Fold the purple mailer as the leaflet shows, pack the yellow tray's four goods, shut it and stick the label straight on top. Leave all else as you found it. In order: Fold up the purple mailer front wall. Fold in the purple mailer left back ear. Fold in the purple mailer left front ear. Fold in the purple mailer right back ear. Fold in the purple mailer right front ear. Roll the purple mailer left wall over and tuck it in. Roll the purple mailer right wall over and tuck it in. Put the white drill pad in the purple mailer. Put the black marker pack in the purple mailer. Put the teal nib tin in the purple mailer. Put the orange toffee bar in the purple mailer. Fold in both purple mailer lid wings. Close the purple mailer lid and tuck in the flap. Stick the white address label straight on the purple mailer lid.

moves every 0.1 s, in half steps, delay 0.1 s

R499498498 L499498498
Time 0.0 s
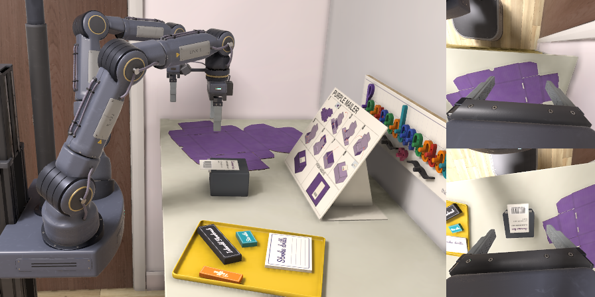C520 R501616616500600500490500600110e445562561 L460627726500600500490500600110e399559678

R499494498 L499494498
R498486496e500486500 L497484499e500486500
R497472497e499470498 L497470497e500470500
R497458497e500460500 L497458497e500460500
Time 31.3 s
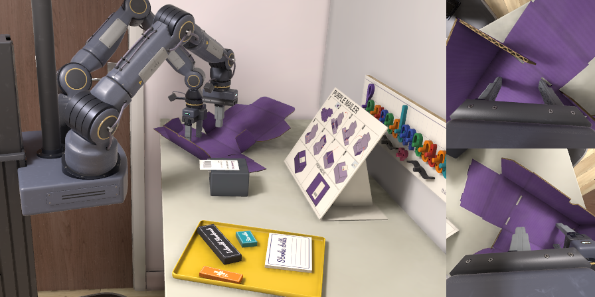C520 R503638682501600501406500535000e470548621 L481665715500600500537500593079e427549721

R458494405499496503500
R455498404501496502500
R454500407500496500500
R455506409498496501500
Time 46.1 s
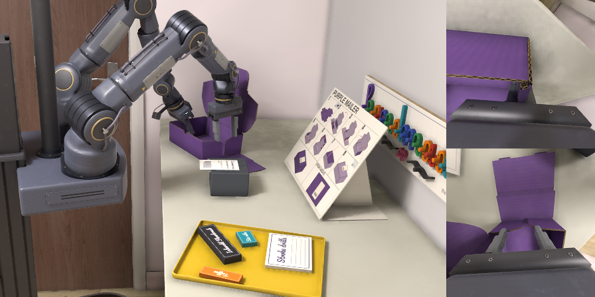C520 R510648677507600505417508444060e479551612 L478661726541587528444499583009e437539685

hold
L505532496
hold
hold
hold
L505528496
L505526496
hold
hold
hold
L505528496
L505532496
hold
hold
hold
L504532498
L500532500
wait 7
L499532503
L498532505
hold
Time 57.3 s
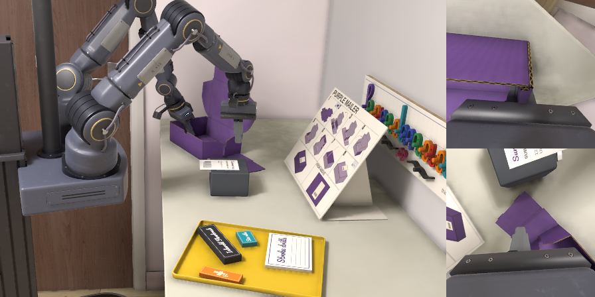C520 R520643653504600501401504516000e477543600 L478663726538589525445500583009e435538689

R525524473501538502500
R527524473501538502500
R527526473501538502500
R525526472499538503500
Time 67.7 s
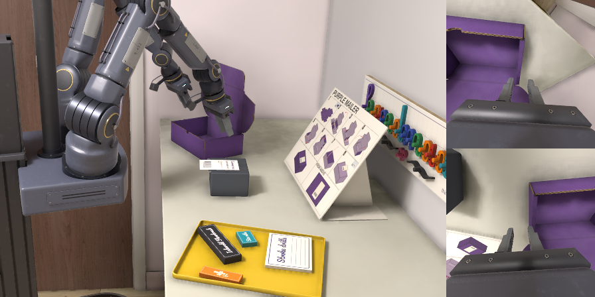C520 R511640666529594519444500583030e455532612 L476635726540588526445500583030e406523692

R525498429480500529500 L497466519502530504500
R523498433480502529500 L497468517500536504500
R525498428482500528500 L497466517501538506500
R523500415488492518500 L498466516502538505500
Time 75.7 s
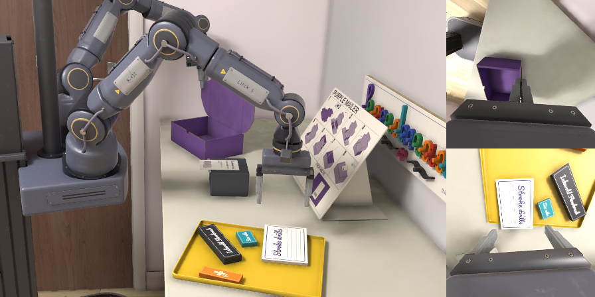C520 R543640543501600499400501504103e475544552 L488621743513597478583502555002e414541722

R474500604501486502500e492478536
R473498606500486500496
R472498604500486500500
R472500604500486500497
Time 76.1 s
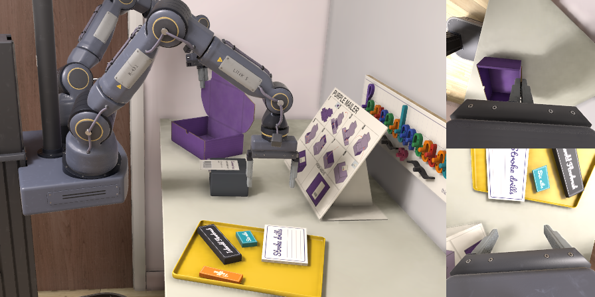C520 R537639566500600499400500494099e472538559 L488621743513597478583502555002e414541722

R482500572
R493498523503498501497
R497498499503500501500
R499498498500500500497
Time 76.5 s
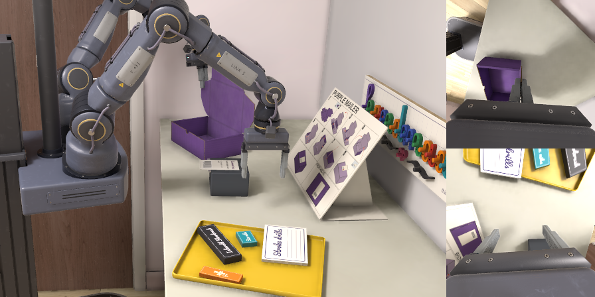C520 R534639578500600500401500489093e471536563 L488621743513597478583502555002e414541722

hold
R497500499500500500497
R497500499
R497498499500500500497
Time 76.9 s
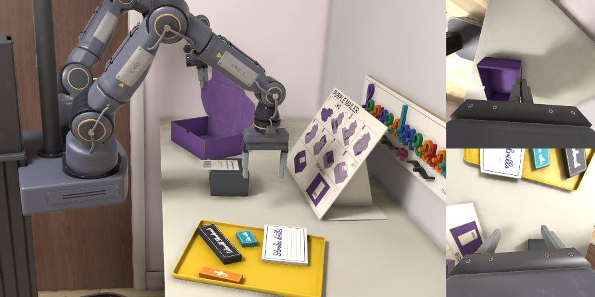C520 R534639578500600500401500489087e471536563 L488621743513597478583502555002e414541722

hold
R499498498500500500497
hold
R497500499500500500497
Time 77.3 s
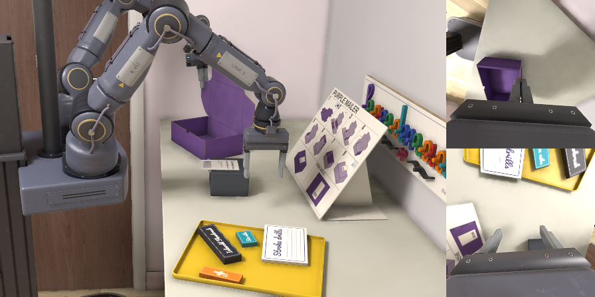C520 R534639578500600500401500489081e471536563 L488621743513597478583502555002e414541722

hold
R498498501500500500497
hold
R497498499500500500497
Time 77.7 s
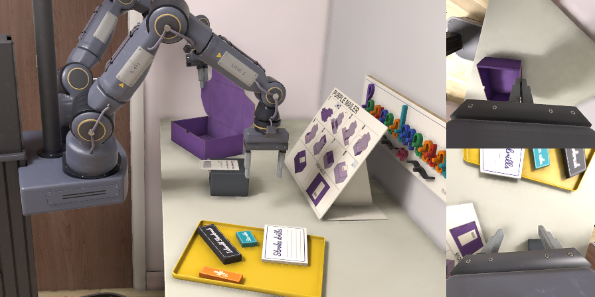C520 R534639578500600500401500489075e471536563 L488621743513597478583502555002e414541722

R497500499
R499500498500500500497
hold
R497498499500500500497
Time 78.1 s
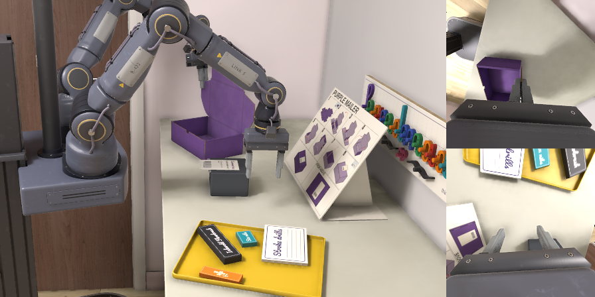C520 R534640578500600500401500489069e471536563 L488621743513597478583502555002e414541722

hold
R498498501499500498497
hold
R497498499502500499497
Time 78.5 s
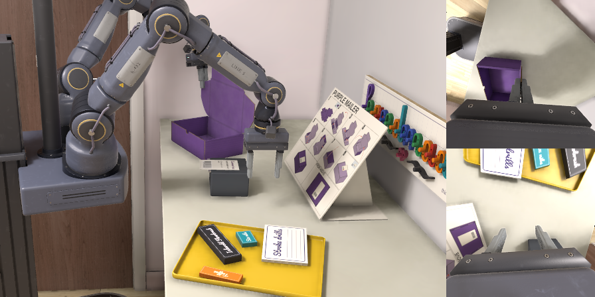C520 R534639578500600499401500489063e471536563 L488621743513597478583502555002e414541722

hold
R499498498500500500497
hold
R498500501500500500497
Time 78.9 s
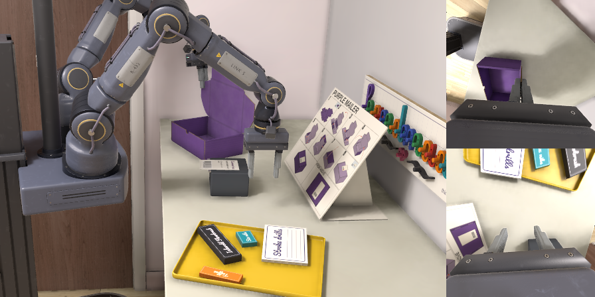C520 R534639578500600500401500489057e471536563 L488621743513597478583502555002e414541722

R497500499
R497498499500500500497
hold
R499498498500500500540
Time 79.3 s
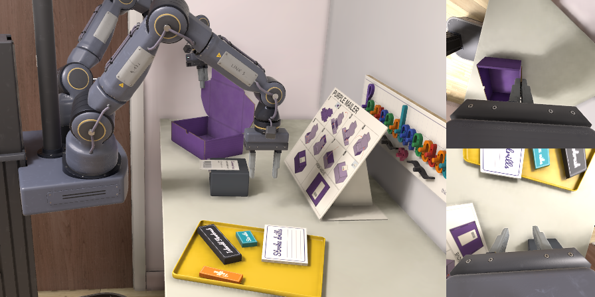C520 R534639578500600500401500489051e471536563 L488621743513597478583502555002e414541722

R504500474502504499540
R511502440502508499540
R516502418504510500540
R517502411504512500540
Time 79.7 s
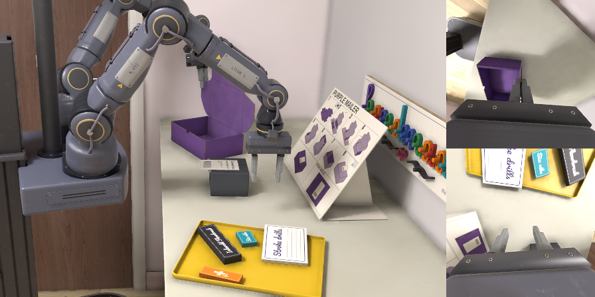C520 R536640570500600501400500492059e471537561 L488621743513597478583502555002e414541722

R517502411504512500540
R516502414504512500529
R516506418504512498500
R517510416504512498500
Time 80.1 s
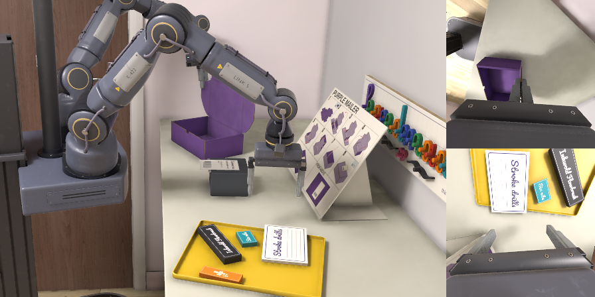C520 R540641551500600505400500501110e473540555 L488621743513597478583502555002e414541722

R518516418504512500500
R519522419504512500500
R517522435502512499500
R511516456502510499500
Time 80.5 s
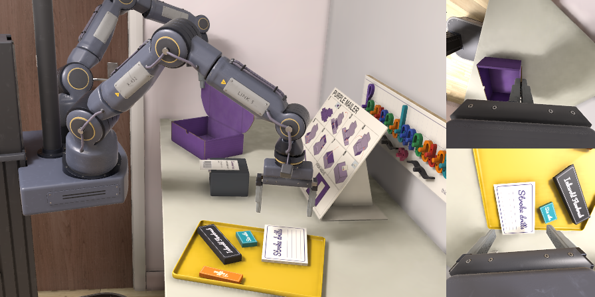C520 R545645534501600508401500510110e477547548 L488621743513597478583502555002e414541722

R505506476502506499500
R500502489502504499500
hold
hold
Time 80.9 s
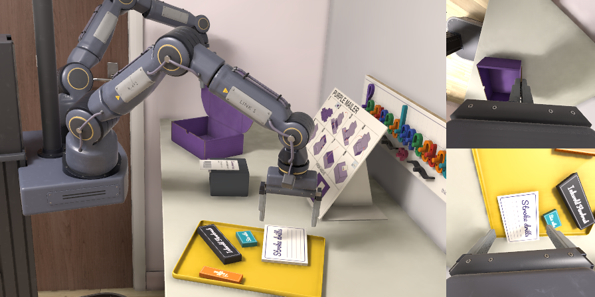C520 R546647529501600509401500515110e479551545 L488621743513597478583501555002e414541722

hold
R500518509497498499500
R498538516
R498550516500496500500
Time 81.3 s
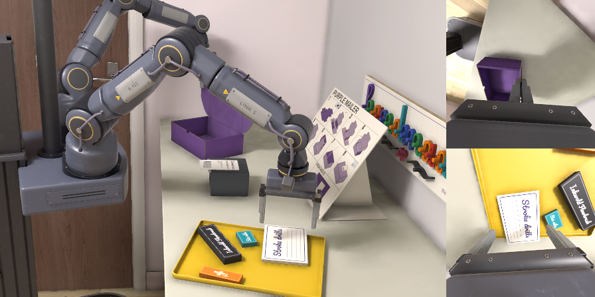C520 R546649530501600508401500514110e479552545 L488621743513597478583501555002e414541722

R499550512
R498542505
R496532502497500499500
R496524500
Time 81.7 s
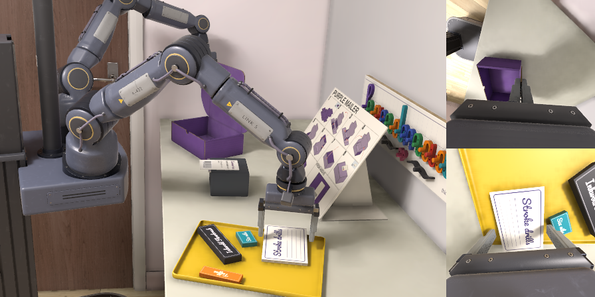C520 R546659532501600508401500513110e483556545 L488621743513597478583502555002e414541722

R498514501
hold
hold
R498498501500500500497
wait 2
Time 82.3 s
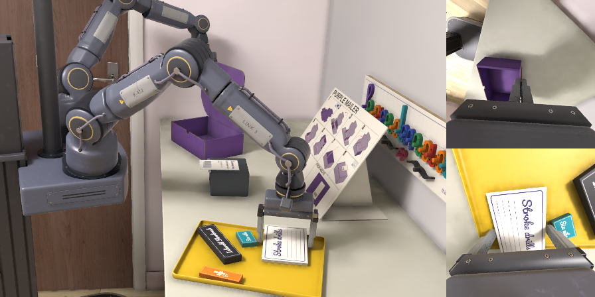C520 R546662532501600507401500513110e484558545 L488621743513597478583501555002e414541722

hold
hold
R497498499500500500497
hold
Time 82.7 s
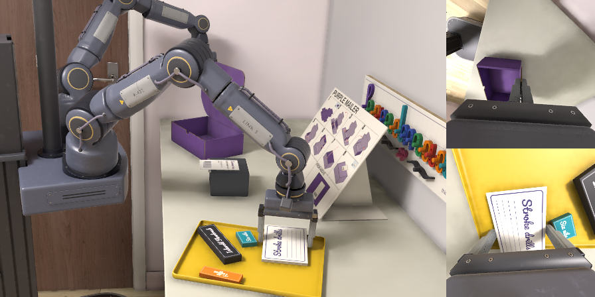C520 R546662532501600507401500513105e484558545 L488621743513597478583501555002e414541722

R498498501500500500497
R498498501
R498498501500500500497
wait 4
R497498499
hold
hold
hold
R497454503
R494412511
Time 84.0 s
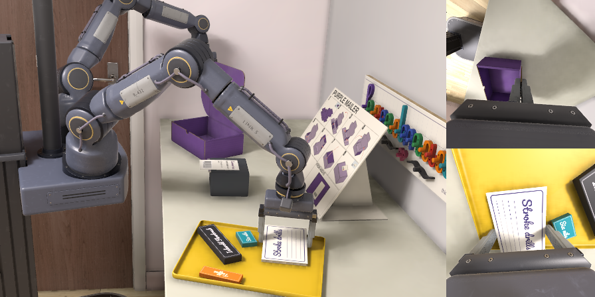C520 R546662532501600508401500513105e484558545 L488621743513597478583501555002e414541722

R490400535
R483418560
R478440582
R475460592500498500500
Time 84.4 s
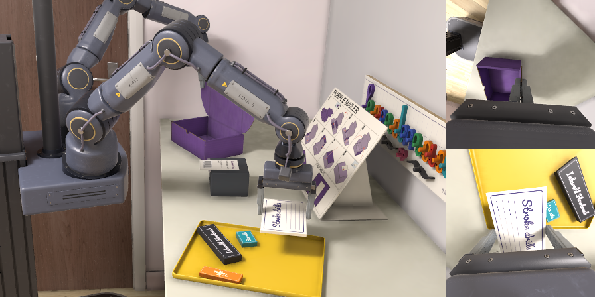C520 R544645539501600507401500513105e477547549 L488621743513597478583501555002e414541722

R473480597500492500500
R472492600500488500500
R474498604500486500500
R474498604498484501500
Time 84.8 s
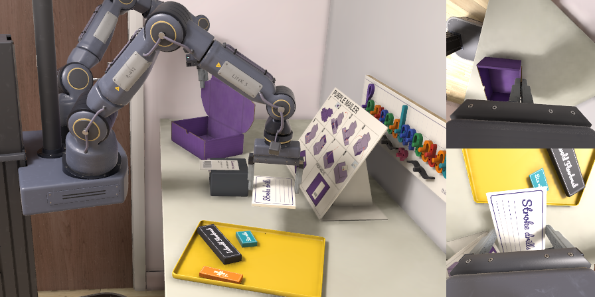C520 R539639560501600507400500508105e472539556 L488621743513597478583501555002e414541722

R473498602497484499500
R471498603499484498500
R472498600500484500500
R473498602500484500500
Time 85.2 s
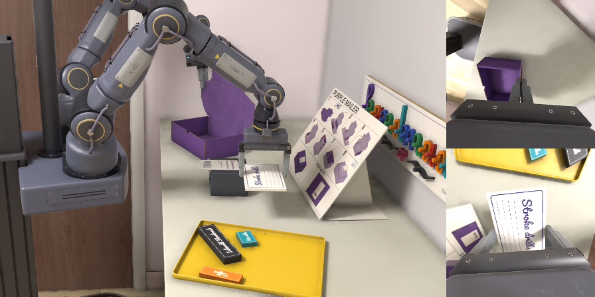C520 R533639582501600506400501496105e470536562 L488621743513597478583502555002e414541722

R473498602498484501500
R473498602498486501500e509498551
R473498602500486500500
R473498602499484498500
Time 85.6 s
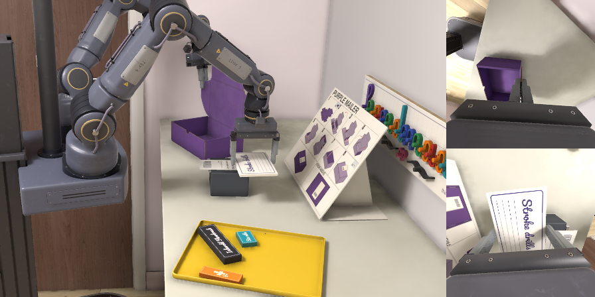C520 R528639605500600504401500484105e472535571 L488621743513597478583502555002e414541722

R472498600499484498500
R474498599500484500500
R474498604498484501500
R474498599497484499500
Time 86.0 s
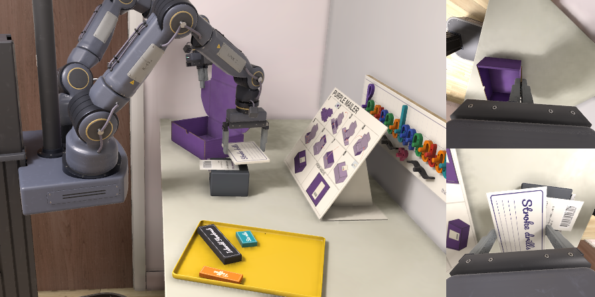C520 R523639624500600504403501474105e474536582 L488621743513597478583502555002e414541722

R471498601499484498500
R466498601500486500500
R463500598500486500500
R458500593499484498500
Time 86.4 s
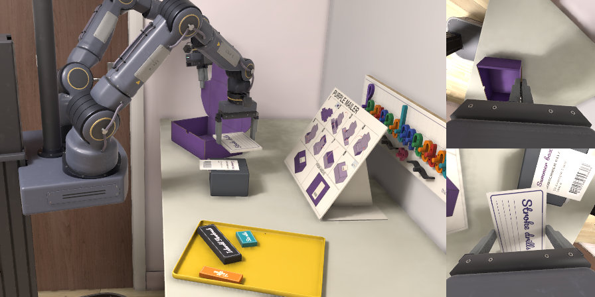C520 R516639649500600502408500462105e475539595 L488621743513597478583502555002e414541722

R453498591499484498500
R450496590498484501500
R450498590498484501500
R451498592499486498500
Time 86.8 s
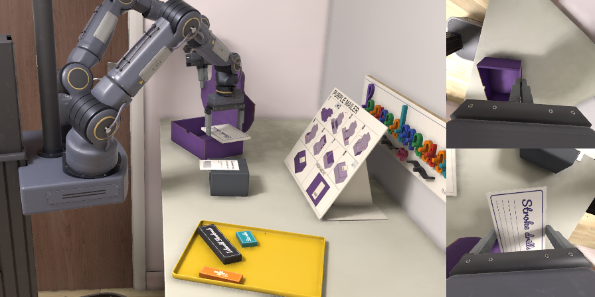C520 R507639670500600501413500451105e474543608 L488621743513597478583502555002e414541722

R449498593
R449500591500498500500
R451514587
R458532578
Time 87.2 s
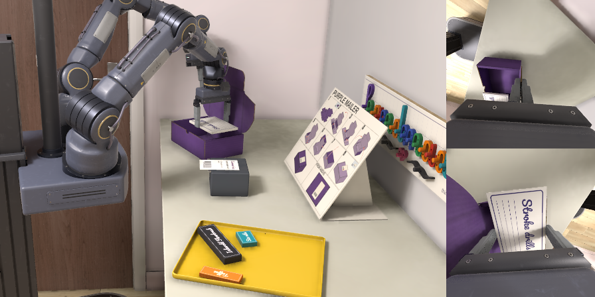C520 R496640690500600500416500446105e470549623 L488621743513597478583502555002e414541722

R475560551502500499500
R489584525
R498584505
R502566499
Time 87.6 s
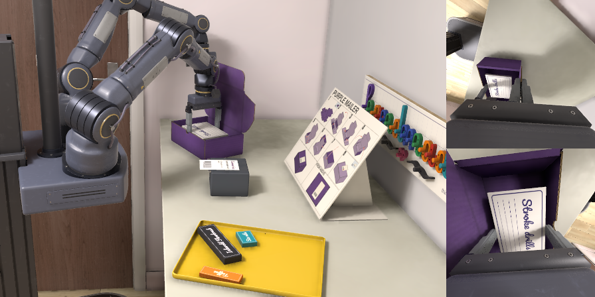C520 R490649702500600499416500446105e468559635 L488621743513597478583502555002e414541722

R501544497
R501528497
R499512498
R499506498
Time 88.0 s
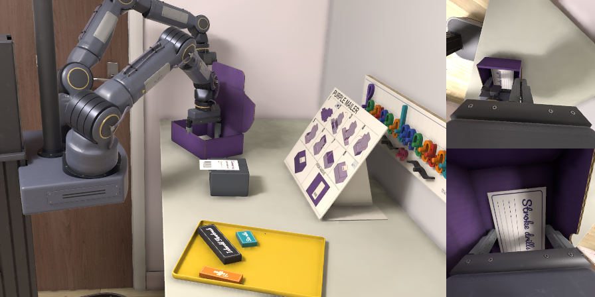C520 R490663703500600500416500446105e470565638 L488621743513597478583502555002e414541722

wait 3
R499498498
hold
hold
R499498498500500500500
R499498498500500500505
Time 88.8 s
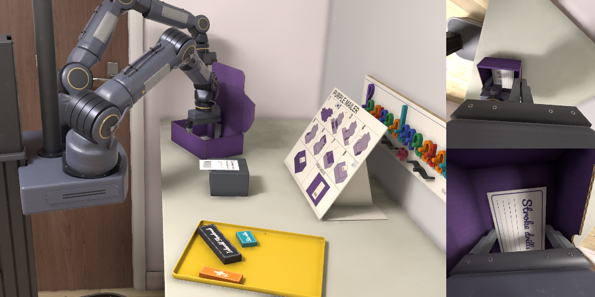C520 R490664703500600499416500446105e470565638 L488621743513597478583502555002e414541722

hold
hold
R498498496
hold
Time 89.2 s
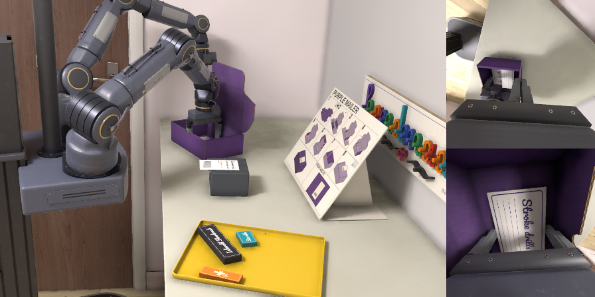C520 R490664703500600499416500446110e470565638 L488621743513597478583502555002e414541722

hold
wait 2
R499482498
R498444496
R499410494
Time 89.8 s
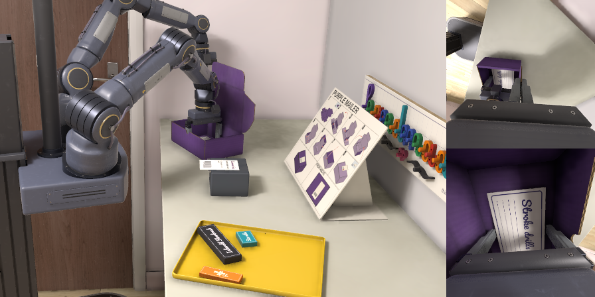C520 R490663703500600499416500446110e470565638 L488621743513597478583502555002e414541722

R505396482
R515410465
R531440436
R541474411
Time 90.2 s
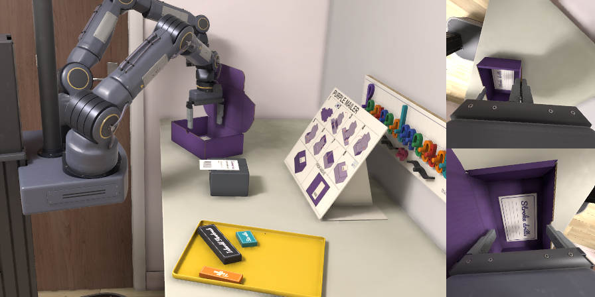C520 R492643699500600500416500446110e468554630 L488621743513597478583501555002e414541722

R546490403
R546496403
R547498400500502500500
R545500399500504500460
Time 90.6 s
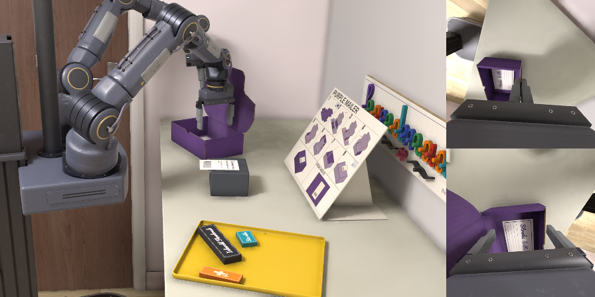C520 R502639680500600500416500446110e473546616 L488621743513597478583502555002e414541722

R545500399500504500460
R538498400500502500460
R526498396500502500500
R513498391500504500460
